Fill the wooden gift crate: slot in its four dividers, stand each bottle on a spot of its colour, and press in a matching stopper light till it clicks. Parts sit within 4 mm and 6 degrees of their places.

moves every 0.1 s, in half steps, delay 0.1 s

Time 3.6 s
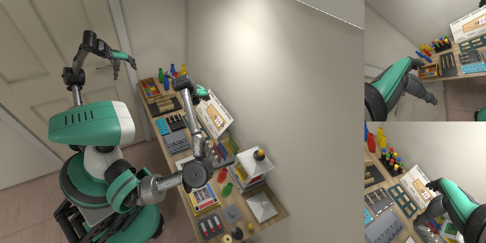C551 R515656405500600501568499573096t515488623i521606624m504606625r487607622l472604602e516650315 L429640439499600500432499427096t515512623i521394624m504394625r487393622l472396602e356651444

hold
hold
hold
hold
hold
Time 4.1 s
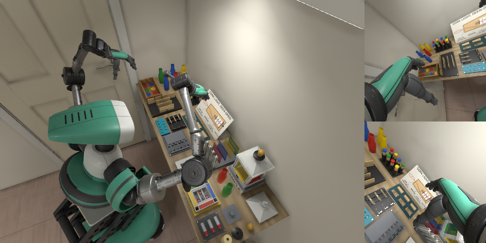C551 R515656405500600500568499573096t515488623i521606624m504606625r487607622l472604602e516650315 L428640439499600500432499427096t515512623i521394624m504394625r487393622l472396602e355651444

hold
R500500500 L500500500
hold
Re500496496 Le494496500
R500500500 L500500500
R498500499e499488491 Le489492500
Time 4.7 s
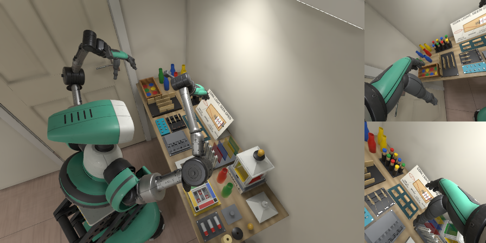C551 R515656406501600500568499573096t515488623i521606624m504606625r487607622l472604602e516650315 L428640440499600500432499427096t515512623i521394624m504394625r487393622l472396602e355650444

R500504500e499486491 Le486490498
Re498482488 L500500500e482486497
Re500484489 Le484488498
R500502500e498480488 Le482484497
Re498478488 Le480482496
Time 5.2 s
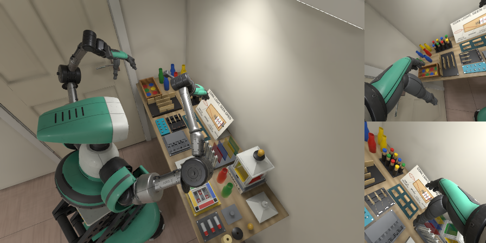C551 R515656406501600500568499573096t515488623i521606624m504606625r487607622l472604602e515645312 L428640440499600500432499427096t515512623i521394624m504394625r487393622l472396602e350646443

Re499476487 L500502500e478480495
Re497474486 Le479478494
Re497472486 Le477476493
Re496472488 Le477476493
Re495468485 Le476472490
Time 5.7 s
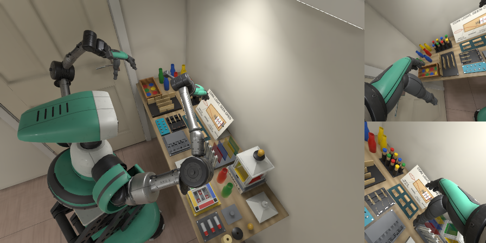C551 R515656406501600500568499573096t515488623i521606624m504606625r487607622l472604602e514637308 L428640440499600499432499427096t515512623i521394624m504394625r487393622l472396602e344640442

R499504497e495468487 Le476472490
Re495466487 Le478470491
Re494464489 L500500500e478468491
Re494462489 Le477466488
Re493464491 Le477466488
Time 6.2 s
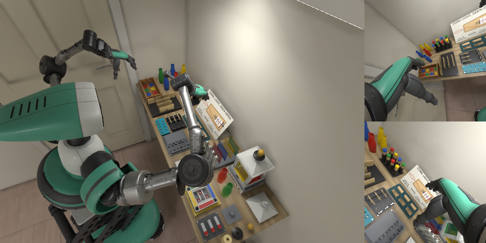C551 R515657406501600500568499573096t515488623i521606624m504606625r487607622l472604602e513628305 L428640440499600499432499427096t515512623i521394624m504394625r487393622l472396602e338632439

Re493466491 Le479466489
Re493464491 Le480466490
Re492464493 Le483464489
Re493466495 Le485466490
Re493468495 L500500500e486466492
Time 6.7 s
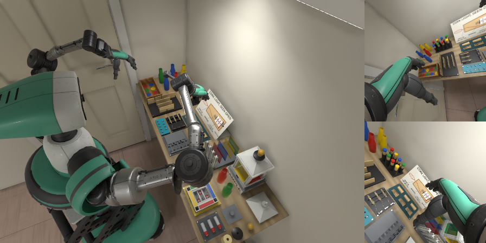C551 R515657406500600500568500573096t515488623i521606624m504606625r487607622l472604602e511618303 L428640439499600499432499427096t515512623i521394624m504394625r487393622l472396602e333622436

Re493466495 Le487464490
Re493466495 L500500500e487464490
Re493466497 Le489466491
R498498499e494470498 Le490470494
Re494470498 L500498500e491468494
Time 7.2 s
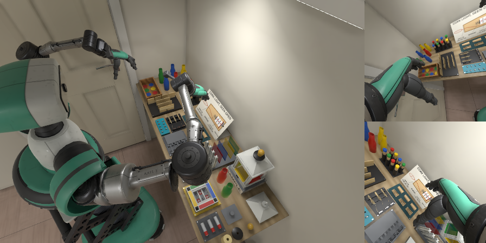C551 R515657406501600500568500573096t515488623i521606624m504606625r487607622l472604602e509609302 L428640440499600499432499427096t515512623i521394624m504394625r487393622l472396602e329613434

Re494468500 L500498500e490464492
Re496474500 Le491470494
Re496474500 Le493470495
Re494466500 Le493464495
R501500498e495468502 L500498500e493462495
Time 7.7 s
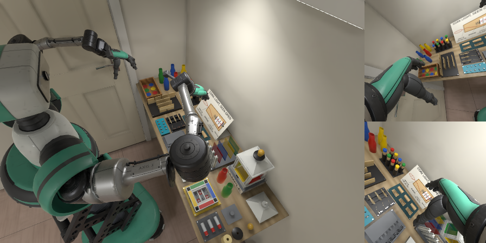C551 R515656406501600500568499573096t515488623i521606624m504606625r487607622l472604602e507600302 L428640440499600499432499427096t515512623i521394624m504394625r487393622l472396602e327604432

Re495472502 Le495468496
Re497478503 Le497474497
R498500499e497482501 Le497478497
Re497482501 Le499478497
Re497484501 Le501480498
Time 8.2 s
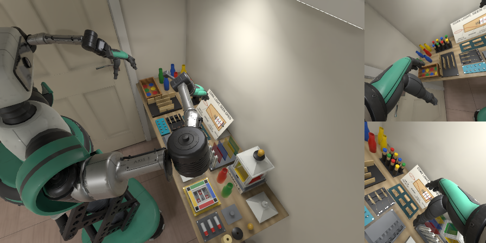C551 R515657406500600500568500573096t515488623i521606624m504606625r487607622l472604602e507595303 L428640439499600499432499427096t515512623i521394624m504394625r487393622l472396602e326597431

Re497484501 L500496500e501482498
Re499490502 Le501486498
Re499490502 Le498490499
R500496500
R500496500
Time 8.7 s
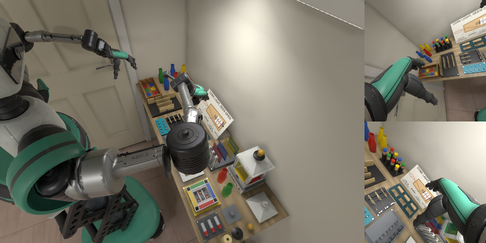C551 R515656406501600500568499573096t515488623i521606624m504606625r487607622l472604602e506591303 L428640440499600499432499427096t515512623i521394624m504394625r487393622l472396602e326593431

Re499496502 Le500496500
hold
hold
hold
hold
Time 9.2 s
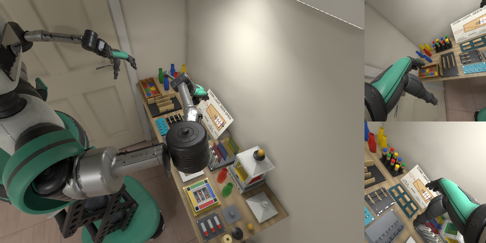C551 R515656406500600500568499573096t515488623i521606624m504606625r487607622l472604602e506591303 L428640439499600499432499427096t515512623i521394624m504394625r487393622l472396602e326592431

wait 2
Lr500501500
Li501500500m501500500r500518501l500505503
Li502500500r501547490l503533506
Lm502500500r502563461l507560489
Li502500500r502546449l507559460
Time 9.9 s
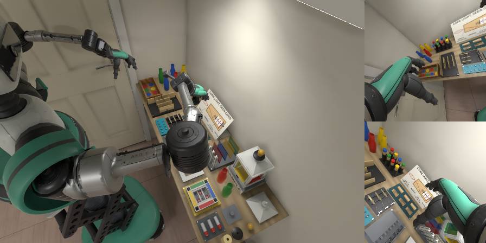C551 R515656406501600500568499573096t515488623i521606624m504606625r487607622l472604602e506591303 L428640439499600499432499427096t515512623i522395624m505394625r488426619l474415609e326592431

Lr501520456l502532454
Ll500507468
Lr501500493l501498489
R500496500 L499500502500498500500t500498501i500505501m500502500r501500497l501499496
R500480500 L493508508500492500500t500493501i500511501m500508500
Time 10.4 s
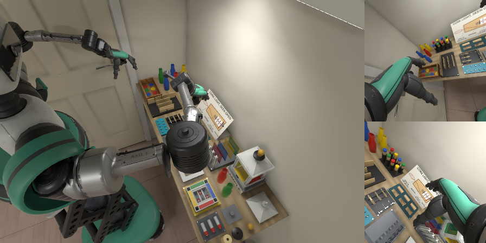C551 R515656406501600500568499573096t515488623i521606624m504606625r487607622l472604602e506591303 L428640440499600499432499427096t515512623i524396625m506394625r490460567l479461561e326592431

R500458500 L484520513500484500500t500489501i500514501m500512500r500500499
R498434499 L476532521500476500500t500488501i500512500m500512500
R500418500 L470540527500470500500t500487500i500511500m500512500
R500412500 L466542530500468500500t500488500i500511500m500512500
R500412500 L466542530502466501500t500488500i500511500m500512500
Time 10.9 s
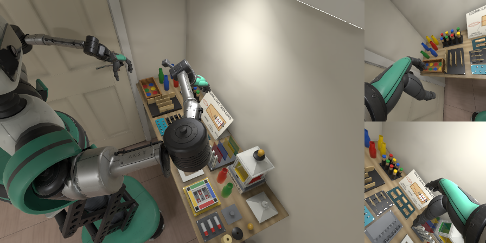C551 R515641406501600501568499573096t515488623i521606624m504606625r487607622l472604602e505586302 L422648445500600499448499415069t515496625i524414626m506410625r490460566l479461560e324595431

R500426500 L468544530502466501500t500488500i500511500m500512500
R500446500 L471542529500468500500t500489500i500512500m500512500
R500470500 L475534524500474500500t500490500i500513500m500512500
L480526518500480500500t500491500i500513500m500512500
L487514510500488500500t500490500i500506500m500512500
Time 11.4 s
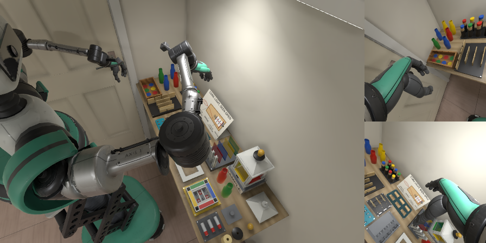C551 R515626406501600500568499573096t515488623i521606624m504606625r487607622l472604602e504581301 L414659452500600499474499403034t515480625i524432626m506429625r490460566l479461560e323598430

Lt500490500i500505500m500505500
L500500500t500491500m500505500
Lt501490497i499508498m500506498r500500499l500500499
Lt500499500i500501500m500502500r500500501
Lt500492498i499504499m500504499r499500500 B502499495
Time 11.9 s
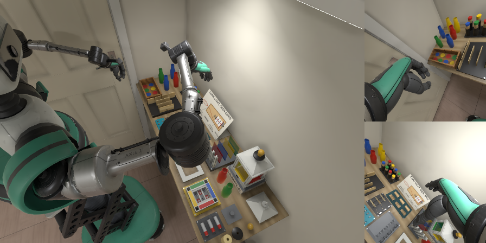C551 R515626406501600500568499573096t515488623i521606624m504606625r487607622l472604602e504580301 L413660453500600499477499403009t516465623i523442625m506440625r490460565l478461560e322599430

Lt502479492i498509496m500509495r500500498l501500498 B505496485
Lt499500500i500499500m500501500r499500500l501500500 B509493474
Lt499507502i501495501m500496501r500500501 B512491464
Lm500494503 B516488454
Lt500506502l500500501 B519485445
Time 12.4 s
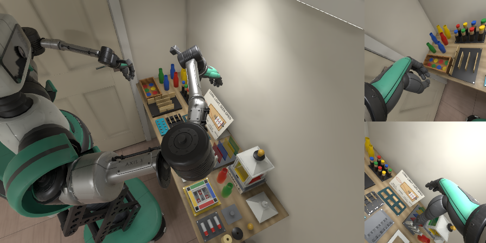C551 R527626395501600500575499567096t515488623i521606624m504606625r487607622l472604602e506580294 L430660452500600499468499405007t515463623i523441625m506441624r490460566l479461559e335599436

B521483438
B522482432
B524480427
B525479424
B526479422
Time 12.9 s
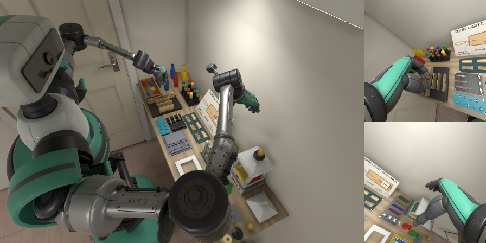C551 R559626355501600500590499543096t515488623i521606624m504606625r487607622l472604602e511581262 L482660437499600499443499418012t515467624i524439625m506440625r490460566l479461560e389599448

B526479422
B525479423
B524480427
B523482432
B521484438
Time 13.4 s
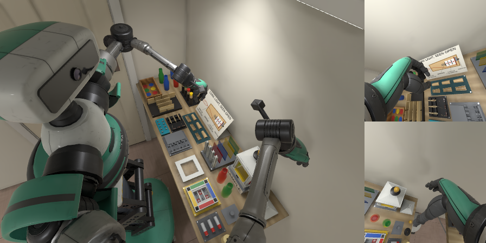C551 R579626307500600500599499516096t515488623i521606624m504606625r487607622l472604602e507581232 L529660407499600500422499437012t515467624i524439625m506440625r490460566l479461560e442599445

B518485445
B515488454
B512491464
B509493474
B505496485
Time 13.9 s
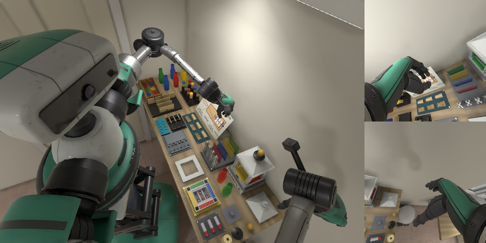C551 R584626278500600500600500500096t515488623i521606624m504606625r487607622l472604602e500581215 L550660385499600500413499450012t515467624i524439625m506440625r490460566l479461560e471599436

hold
hold
hold
hold
hold
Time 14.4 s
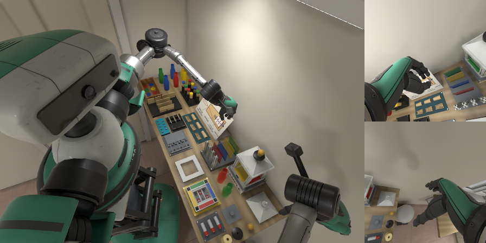C551 R584626277501600500600499499096t515488623i521606624m504606625r487607622l472604602e500581215 L551660384499600499413499451012t515467624i524439625m506440625r490460566l479461560e472599436

hold
hold
hold
hold
hold
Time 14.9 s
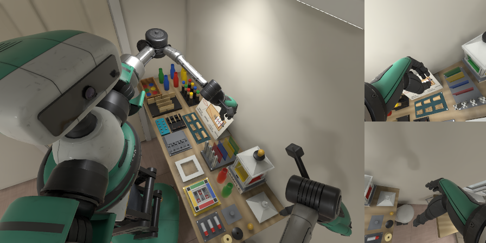C551 R584626277501600500600499499096t515488623i521606624m504606625r487607622l472604602e500581215 L551660384499600500413499451012t515467624i524439625m506440625r490460566l479461560e472599436

L501498498
L502496494501502498500
L506494490
L508492486502504496500e509506495
L509490482502506496500e510510496
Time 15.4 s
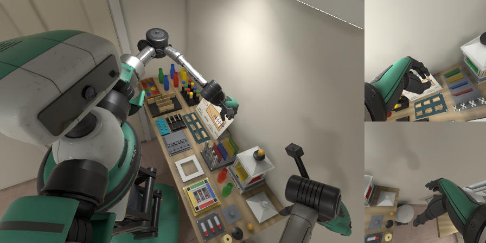C551 R584626277501600500600499499096t515488623i521606624m504606625r487607622l472604602e500581215 L552659382500600500412500452012t515467624i524439625m506440625r490460566l479461560e473598435

L511486479502508494500e514512493
L513484473500508494500e516514492
L515482469500508494500e519516490
L516480466501508492500e522516489
L516478461499508491500e522518489
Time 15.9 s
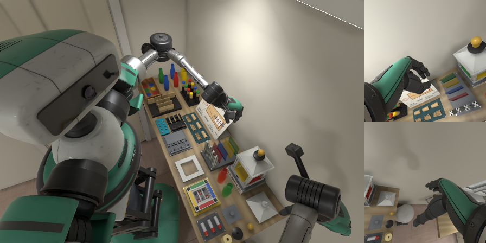C551 R584626277501600500600499499096t515488623i521606624m504606625r487607622l472604602e500580215 L556654374507600501409507460012t515467624i524439625m506440625r490460566l479461560e479603433

L517478459497508490500e519526490
L517476459496508490500e517532490
L514474460494506489500e519534484
L514472460491504490500e516538487
L514470465489504489500e513546484
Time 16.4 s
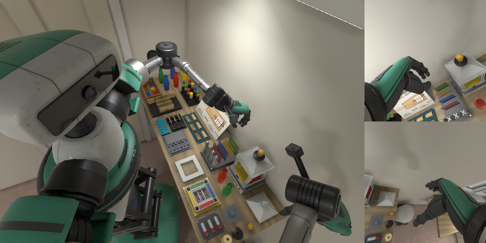C551 R584626277501600500600499499096t515488623i521606624m504606625r487607622l472604602e500581215 L561647363516599495407513465012t515467624i524439625m506440625r490460566l479461560e484611429

L513470473489500489500e508552486
L512472481487498490500e505552483
L512474492485494490500e498556484
L513476505484490491500e494560483
L511482522483484493500e489564480
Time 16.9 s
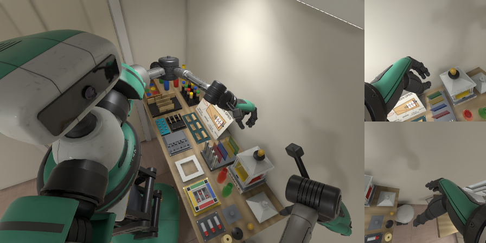C551 R584626277501600500600499499096t515488623i521606624m504606625r487607622l472604602e500581215 L565640359525595483410517460012t515467624i524439625m506440625r490460566l479461560e485626424

L508488538483480495500e478566480
L504496554482476497500e469566481
L499504571482472497500e463564480
L492516588485468500500e456564480
L484526604485464505500e450560480
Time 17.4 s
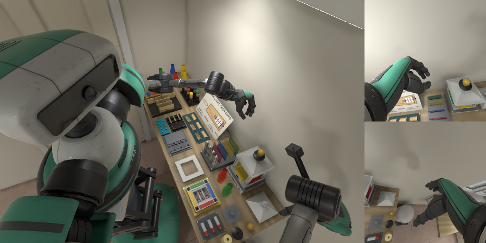C551 R584626277501600500600499499096t515488623i521606624m504606625r487607622l472604602e500580215 L566639372532591475421511440012t515467624i524439625m506440625r490460566l479461560e478640420

L474536617486462507500e443554481
L460546624490458509500e437550481
L445554631493456512500e432544481
L429558633494456515500e428536481
L413560635498454516500e425530482
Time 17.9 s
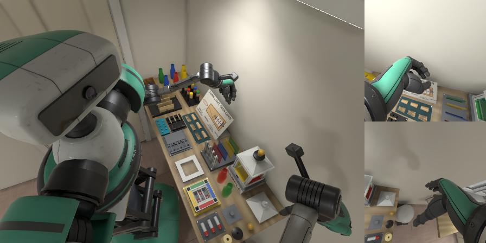C551 R584626277501600500600499499096t515488623i521606624m504606625r487607622l472604602e500581215 L556651406533591477449497414012t515467624i524439625m506440625r490460566l479461560e462655415

L399560632500454517500e423522482
L387556625501454520500e422516484
L376548618502456520500e426508485
L369542609504458521500
L366532597506460522500
